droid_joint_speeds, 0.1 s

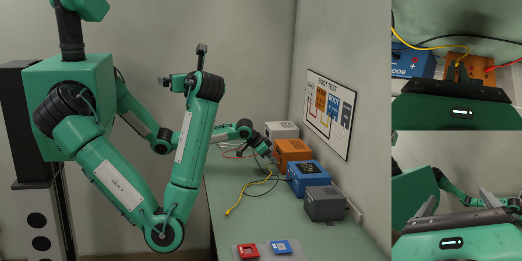R joints 41 21 -6 127 -60 82 -20, 383 -90 1319, -31 95 -7, 95 31 -1, 110. L joints 34 11 -20 76 9 -65 17, 793 220 875, 66 -1 -75, 2 100 1, 9. Torso joints 709. Base. Camera 363 -1129 1530, 6 94 -34, 100 -7 -2

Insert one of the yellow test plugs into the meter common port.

[0.00, 0.00, 0.00, -0.02, 0.00, 0.01, -0.01, 0.00, 0.06, -0.02, 0.00, -0.11, 0.01, 0.04, -0.02, 1.00, 0.000, -0.003, 0.000, 0.00]
